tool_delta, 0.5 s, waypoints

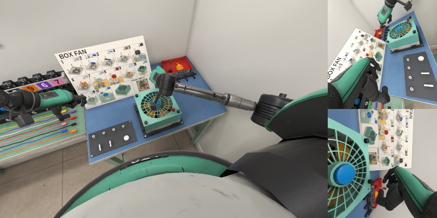R -1 483 448, 39 75 53, -80 -1 60, 10, tips 18 29 106, 18 65 108, 6 43 75, -10 40 66, -21 39 60. L -358 456 256, 1 100 0, -63 1 -78, 32, tips 15 -15 108, 15 -80 110, 7 -43 74, -10 -40 66, -22 -39 59. Base. Head -15 59. Camera 1435, 0 86 51, 100 0 0

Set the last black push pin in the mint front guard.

R510508510497481493501t500500500i500500500m500500500r500500500l501500500 L469581491499500500501t500500500i500500500m500500500r500500500l500500500 B500500500
